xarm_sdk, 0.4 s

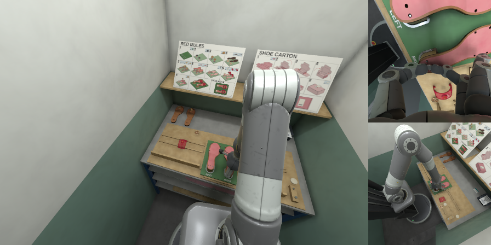R 428 -60 872, 0 0 -100, 88 -48 0, 5, tips 0 -16 157, 30 114 166, 0 13 160, -30 114 166. Base. Camera 17 169 1710, 67 10 -73, 15 -99 0
arm.set_servo_cartesian([428.2, -60.4, 872.2, -180.0, -0.2, 61.4])
arm.set_gripper_position(29)
arm.move_thumb(0.0, -15.7, 156.9)
arm.move_index(30.3, 113.9, 166.0)
arm.move_middle(0.0, 12.7, 159.9)
arm.move_ring(-30.3, 113.9, 165.8)
base.move(0.0, 0.0, 0.0)

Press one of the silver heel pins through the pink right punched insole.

arm.set_servo_cartesian([428.0, -60.3, 858.3, -179.9, -0.2, 61.4])
arm.set_gripper_position(0)
arm.move_thumb(0.0, -12.7, 156.6)
arm.move_index(30.3, 118.4, 162.0)
arm.move_middle(0.0, 6.8, 157.8)
arm.move_ring(-30.3, 113.0, 165.6)
